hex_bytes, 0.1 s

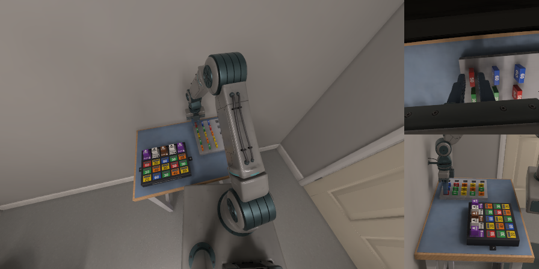R -41 666 572, 0 100 0, 97 0 23, 22. Camera 710, 0 81 59, 100 0 0

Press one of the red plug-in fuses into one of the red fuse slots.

80380781A800800800CD8
